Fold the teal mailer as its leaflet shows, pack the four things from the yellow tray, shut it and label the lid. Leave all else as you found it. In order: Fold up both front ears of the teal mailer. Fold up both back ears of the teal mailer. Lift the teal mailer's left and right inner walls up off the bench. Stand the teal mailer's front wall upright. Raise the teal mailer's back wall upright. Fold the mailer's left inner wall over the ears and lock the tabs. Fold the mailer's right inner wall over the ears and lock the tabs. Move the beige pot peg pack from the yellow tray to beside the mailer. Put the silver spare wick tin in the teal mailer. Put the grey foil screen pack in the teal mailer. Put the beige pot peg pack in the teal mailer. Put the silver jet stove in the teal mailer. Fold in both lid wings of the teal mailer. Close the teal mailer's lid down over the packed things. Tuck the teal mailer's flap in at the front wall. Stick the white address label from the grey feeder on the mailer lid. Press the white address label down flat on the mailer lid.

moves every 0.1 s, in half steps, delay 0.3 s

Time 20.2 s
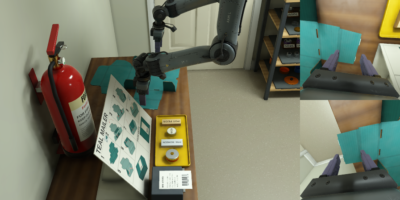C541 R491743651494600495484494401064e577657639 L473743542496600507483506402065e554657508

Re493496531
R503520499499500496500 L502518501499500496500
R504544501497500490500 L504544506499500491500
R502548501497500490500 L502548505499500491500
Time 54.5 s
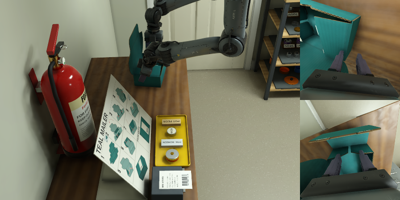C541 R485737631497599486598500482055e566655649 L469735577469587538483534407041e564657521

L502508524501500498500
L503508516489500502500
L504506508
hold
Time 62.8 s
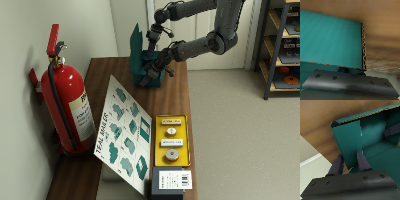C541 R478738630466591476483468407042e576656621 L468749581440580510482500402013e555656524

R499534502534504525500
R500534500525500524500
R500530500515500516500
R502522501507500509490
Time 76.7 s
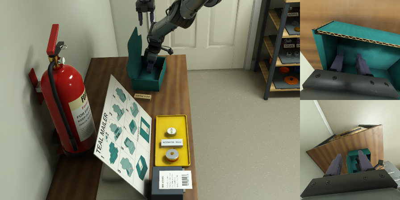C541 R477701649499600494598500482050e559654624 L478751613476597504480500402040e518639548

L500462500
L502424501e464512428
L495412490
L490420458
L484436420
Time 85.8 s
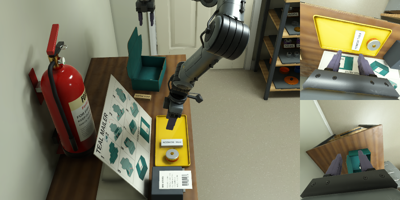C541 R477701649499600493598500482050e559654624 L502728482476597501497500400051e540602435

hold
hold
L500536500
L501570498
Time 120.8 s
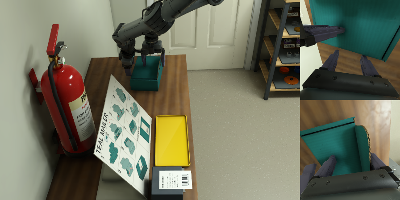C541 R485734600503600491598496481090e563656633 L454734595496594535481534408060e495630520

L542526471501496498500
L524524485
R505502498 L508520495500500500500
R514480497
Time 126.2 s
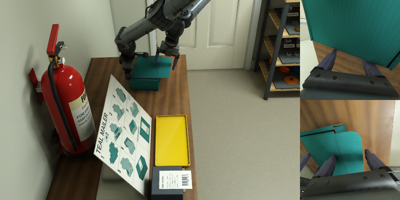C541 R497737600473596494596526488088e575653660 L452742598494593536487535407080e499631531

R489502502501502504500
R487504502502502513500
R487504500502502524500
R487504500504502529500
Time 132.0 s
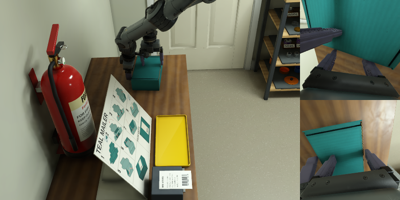C541 R483735603504600491600495492090e556654638 L453741598494594535487534407080e499631531

R482440525498500499460 L524448394477528523500e487472376
R472450541494502504460 L534458376473534527500e494464376
R467466556493502508460 L538460371471536528500
R467476562493504508500 L539464374471534528500
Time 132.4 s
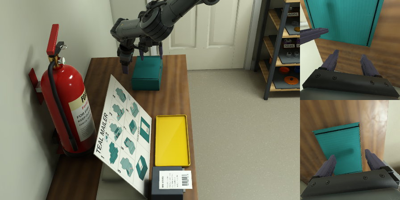C541 R482725605506599491599494492089e558655633 L452725584488596527474523406062e494628508

R471482551494504506460 L544472373474532525500
R481490534494502504466 L548484373477528522500e530458398
R491496518 L554494375478524520500e537456403
R495500507499500502500 L559500377481522518500e548456407
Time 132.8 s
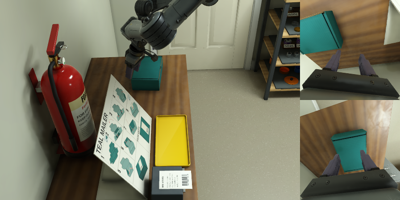C541 R476718616500599485599498490055e557654629 L461717556473596512449496414056e495620482

L562502380483522517500e555454412
L562504380484520515500e559454419
L560504381484520515500e559456432
L559502383483520517500e564466440
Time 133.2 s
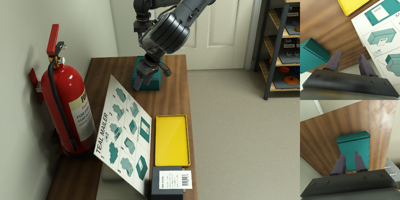C541 R473717620498598483599500489028e555654629 L473715529460592504436475427056e503611460

L559502383483520517500e574480448
R502500501 L560502381483520517500e578486454
L557500378484522520500e573486463
L556500380484522520500e559486472
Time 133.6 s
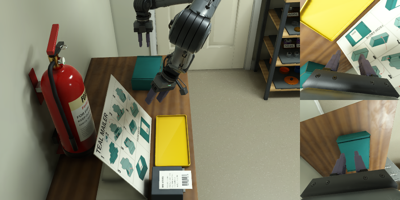C541 R473717620498598483599500489028e555654629 L487716503450587499430459442056e517602445

L557500382482520519500e550490480
L557500384482520519500
L559502383483520517500
L559500383483520517500e534510495
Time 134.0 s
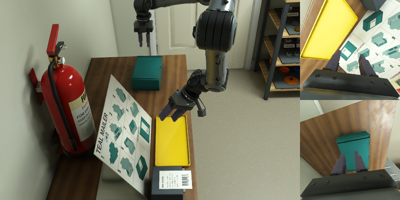C541 R474717620498598483599500489028e555654629 L500716476439579497428444459056e532598436

L559500385483520517500e541520498
L561502384483520517500e544532503
L560502386483518517500e550542509
L554502396486516516500e559546513
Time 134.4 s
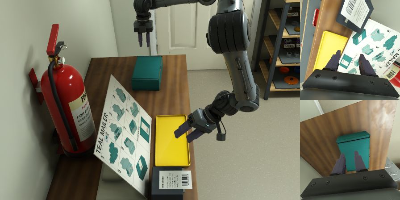C541 R474717620498598483599500489028e555654629 L513716451429570498431430479056e540598434

L549502411487514512500e563542514
L533502439491510507500e549530511
L517500466494504504500
L505500487
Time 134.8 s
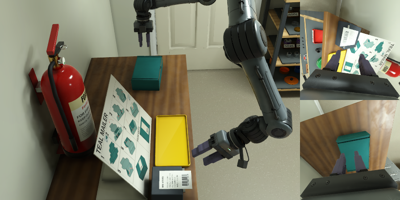C541 R474717620498598483599500489028e555654629 L526716427421561502439421497056e552607436

hold
L500502500500500500500
hold
hold
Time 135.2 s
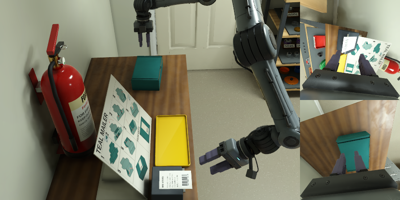C541 R474717620498598483599500489028e555654629 L529716421419559502441419502056e559611437

L477524500e506512506
L453548500
L444556501
L445552499
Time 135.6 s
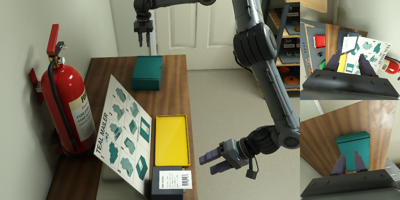C541 R474717620498598483599500489028e555654629 L529717420419559503441419502056e559611438

L451542499
L461530501
L478514501
L494504500
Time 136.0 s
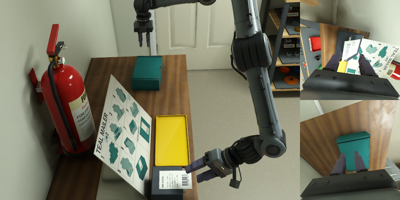C541 R474717620498598483599500489028e555654629 L517728420419559503441419502056e559620443

hold
L500500500500500500460
L500500500500500500460
L500500500500500500460
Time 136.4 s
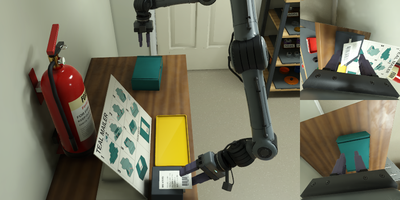C541 R474717620498598483599500489028e555654629 L513731421419559503441419502056e558623445

hold
L500500500500500500460
L500500500500500500468
hold
hold
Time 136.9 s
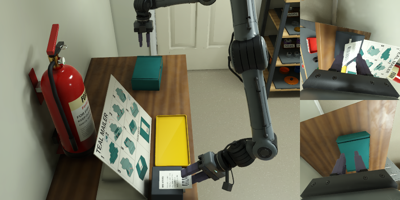C541 R474717620498598483599500489028e555654629 L513731421419559503441419502032e558623445

hold
hold
L510452502
L519406505
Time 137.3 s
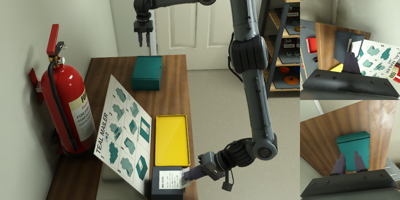C541 R474717620498598483599500489028e555654629 L513731421419559503441419502000e558623445

L514404533
L498430582500502500500e463424467
L485458618
L478480626499504502500
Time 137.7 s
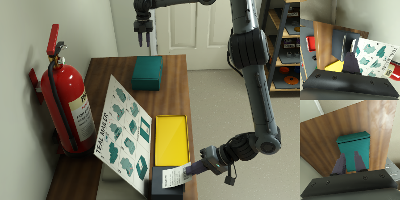C541 R474717620498598483599500489028e555654629 L515721421419559502441419502000e555612438

L477494630
L475500634502504501500
L476500632
L475500629500504500500
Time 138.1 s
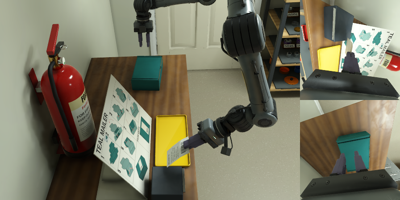C541 R474717620498598483599500489028e555654629 L513711443419559502441419503000e549601433

L477500630
L477498630502502501500e489556530
L477498630502504501500e491562537
L475500629e505566540
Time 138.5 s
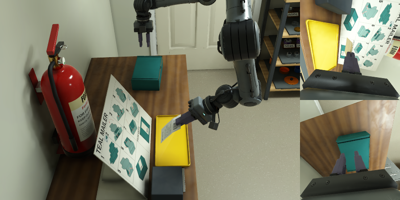C541 R474717620498598483599500489028e555654629 L507711472419559504441419504000e548607436

L477500628500502500500e519572547
L477500628500502500500e529574555
L475500627500504500500e526574565
L477500630e528574576
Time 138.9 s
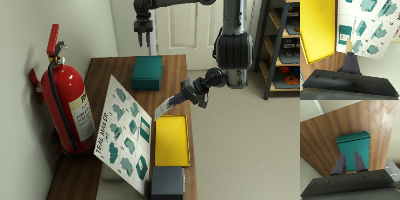C541 R474717620498598483599500489028e555654629 L502711500419559506441419505000e548620444

L475500629e524574585
L475504627
L472504626
L469504627500502500500
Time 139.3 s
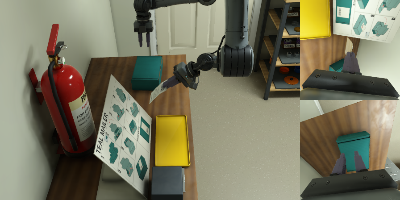C541 R474717620498598483599500489028e555654629 L496711529419559508442419506000e554637458

L469506627
L469506627e481534617
L469506627e478526620
L467506626e483516624
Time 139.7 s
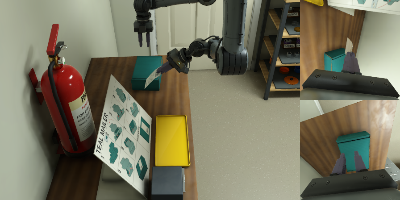C541 R474717620498598483599500489028e555654629 L490712557420559508442419507000e555651481

L471508617e486506616
L475506606e485496605
L483504577
L490502545
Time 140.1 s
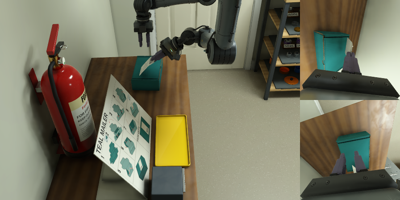C541 R474717620498598483599500489028e555654629 L483713585419559508442419507000e551657508

L496502518
L498500506
hold
hold
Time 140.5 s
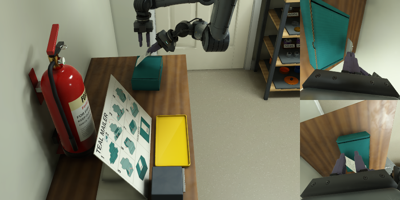C541 R474717620498598483599500489028e555654629 L479714602419559508442419507000e549656526

L516528497502500501500
R498502493 L529556498502498501500
R496512458 L533566497
R491524424 L523560500
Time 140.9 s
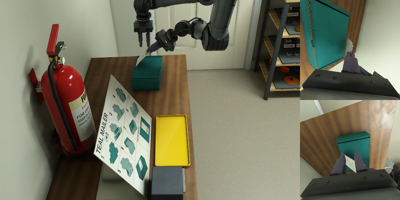C541 R474717620498598483599500489028e555654629 L479714603420559508441419507000e549656527

R490538411 L514548497
R491550420500498500500 L509532499
R494562451 L504518501
R498566482 L502510501
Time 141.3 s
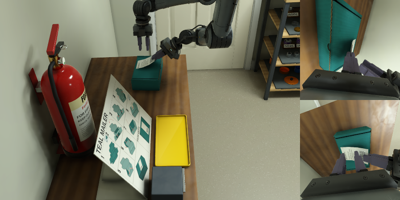C541 R472719611498598483599500489028e554654631 L484727603419558508442419506000e553655531

R500552500
R499530502
R500512500
R503512499 L500498500
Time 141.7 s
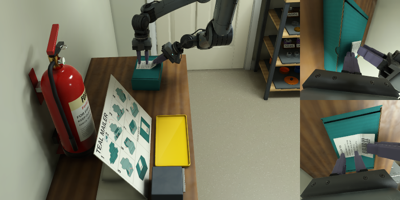C541 R471732600499599483600499490028e549652636 L485732603419558508442419506000e554655534

hold
hold
hold
L500498500502500501511
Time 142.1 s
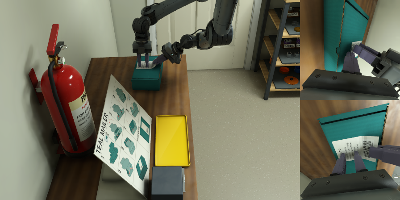C541 R471735600498599483600500490028e548652637 L485733603420559508441419506000e554655534

hold
hold
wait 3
L511496500
L520488497
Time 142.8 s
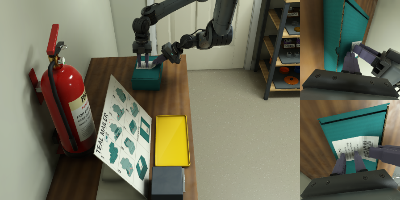C541 R471735600498599483600500490028e548652637 L485732603419559508442419506007e554655534

L532478494
L545468493
R503500499 L548462479500500500539
R505484498 L536460453e510510436
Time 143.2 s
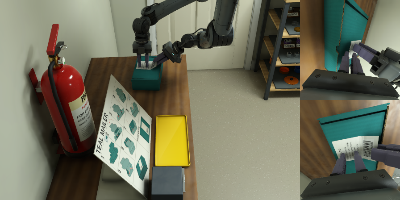C541 R471735600498599483600500490028e548652637 L487731603419559509442419505011e555655532

R516470497 L526462435500500500540e513508424
R532468494 L516464427500500500540e531502420
R544488497 L509466422499500502540e543496422
R539514497 L501470422499500502540e544492425
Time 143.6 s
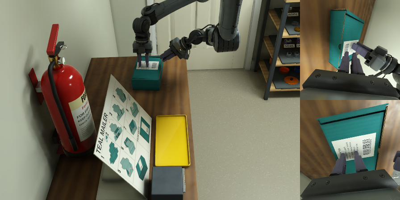C541 R472734600498599483600500490028e549652637 L496723597420559509441419505011e559657523

R526528499 L493472425499500502540e534490429
R511528498 L491476431499500502540
R502522501 L492482446500498500540
R497512501 L493490466500498500540
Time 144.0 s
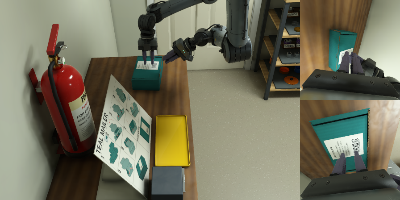C541 R479732599498598483600500490028e557655636 L499716581420559509441419506011e567656505

R499506502 L497494486500500500540
L499498496500500500540
L500500500499500502540
L502502501499500502531
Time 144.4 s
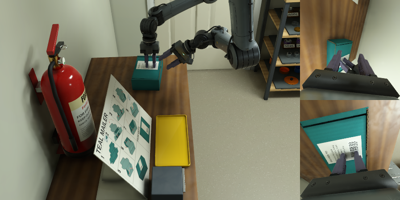C541 R481736599498598483600500490028e558655638 L497711569420559508441419505051e569654494

L500500500500500500500
hold
hold
hold
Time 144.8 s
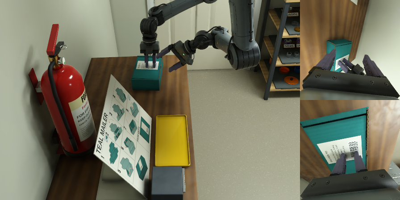C541 R481736599498598483600500490028e558655638 L497711569419558508442419506092e569654493

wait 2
Re482494519
R500506500e468488535
Re462486540
Re463484538
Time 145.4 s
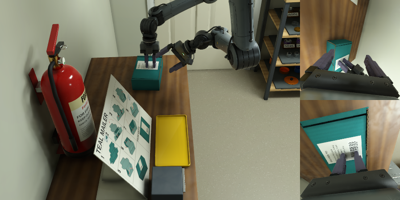C541 R481736599498598483600500490028e558655638 L497711569419559508442419506094e569654493

Re462482535
Re462478535
Re461476533
Re461476531
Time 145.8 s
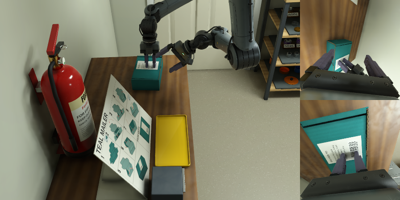C541 R480736599498599483600500490028e551652646 L497711569419559508442419505094e569654493

Re460474528
Re459472526
Re460470524
Re461470520
